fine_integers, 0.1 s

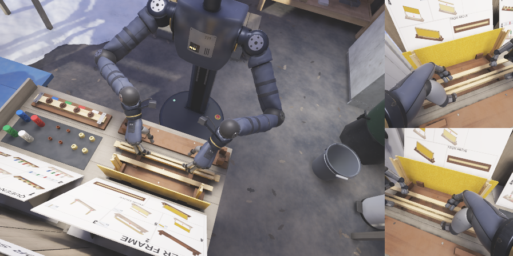R 611 -26 90, -4 49 -87, 100 6 -1, 37, tips 15 21 124, 24 73 126, 6 73 125, -10 40 66, -21 39 60. L 601 144 89, 3 -49 -87, -100 -6 0, 37, tips 15 -21 124, 24 -73 126, 6 -73 125, -10 -40 66, -21 -39 60. Base. Camera 906 187 938, -47 -9 -88, -36 93 10
61147,-2648,9018,-18656,-19874,-4789,3725,1517,2088,12418,2367,7288,12551,602,7339,12537,-985,3979,6611,-2105,3919,5955,60148,14390,8948,20018,-18754,5242,3720,1518,-2085,12418,2371,-7276,12560,580,-7333,12535,-997,-3980,6577,-2102,-3921,5951,0,0,0

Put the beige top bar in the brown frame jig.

61904,-2679,7423,-19304,-20598,-3942,3709,1519,2147,12443,2363,7213,12571,601,7335,12541,-993,3993,6657,-2082,3918,5955,60876,13779,7347,20726,-19429,4197,3694,1521,-2145,12443,2390,-7235,12573,580,-7330,12539,-1006,-3997,6612,-2073,-3920,5955,0,0,0
